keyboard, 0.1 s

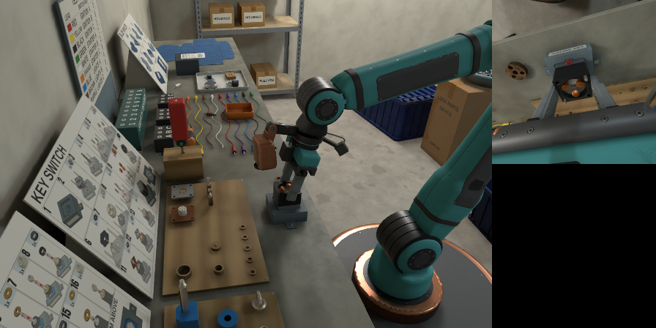R 95 529 721, -25 97 -4, 16 0 -99, 55. Camera 596, -1 54 84, 100 1 0

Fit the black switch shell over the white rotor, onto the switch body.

> z15
